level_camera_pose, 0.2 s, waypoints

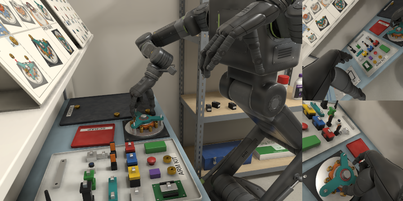R -50 380 819, 0 100 -2, -87 -1 -49, 45, tips 16 6 124, 15 87 125, 6 45 63, -10 43 56, -22 42 51. L 172 133 488, 1 100 0, 100 -1 -3, 96, tips 15 12 123, 21 -106 124, 4 -106 125, -13 -107 122, -28 -104 102. Base. Camera 1185, -2 38 93, 100 4 0
R487595455500600498413499451045t500500500i500500500m500500500r500500500l500500500 L543533372501600500600499497096t500500500i500500500m500500500r500500500l500500500 B500500500

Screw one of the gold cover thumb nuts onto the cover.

R481591461500600499410500457048t499498500i500501500m500498507r501497506l500498504
